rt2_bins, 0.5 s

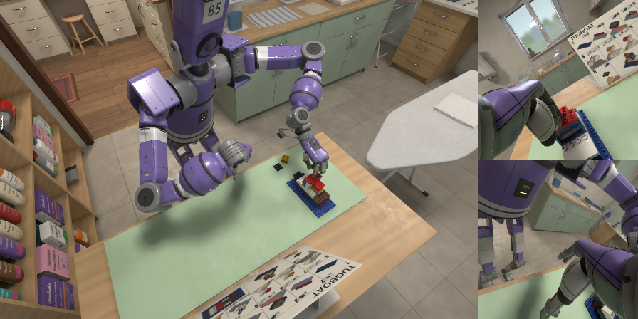R 331 -59 1002, 0 0 -100, -47 88 0, 96, tips 15 -12 123, 23 104 125, 6 106 126, -10 40 66. L 560 108 988, 30 -14 -94, -92 20 -33, 0, tips 21 -44 80, 17 -47 124, 6 -43 74, -10 -40 66. Base. Camera 733 -429 1729, -45 42 -79, 71 71 -3

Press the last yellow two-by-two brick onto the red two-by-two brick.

0 128 128 128 128 128 128 80 128 144 129 128 112 129 128 114 128 128 128 128 126 135 148 129 129 128 255 128 128 128 129 127 128 128 128 128 128 128 128 128 128 128
